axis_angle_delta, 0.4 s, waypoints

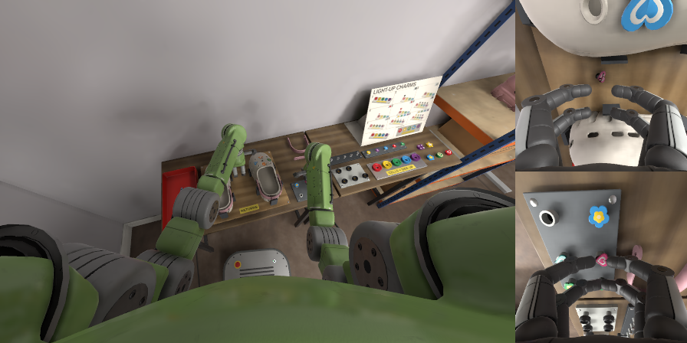R 459 -300 15, 3 -17 -99, 98 18 0, 13, tips 19 -14 131, 18 15 131, -18 6 131, -18 -6 131. L 544 53 37, -1 3 -100, -99 -13 1, 25, tips 18 21 131, 18 -20 131, -18 -21 131, -18 21 131. Base. Head -5 60. Camera 100 -6 779, 50 -4 -87, -9 -100 0

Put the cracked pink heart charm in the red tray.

right position: 0.0 0.0 0.0; gripper: 0.0; thumb: 0.0 1.0 -0.7; index: 0.3 -1.7 -1.0; middle: 0.0 -1.6 -1.0; ring: 0.0 1.6 -1.0
left position: 0.3 -0.3 -4.0; rotation: -0.44 -0.15 -0.88 2.3; gripper: 2.5; thumb: 0.0 0.0 0.1; index: 0.0 0.0 0.0; middle: 0.0 0.1 0.0; ring: 0.0 -0.1 0.0
base: 0.0 0.0 0.0
head: 0.2 0.0
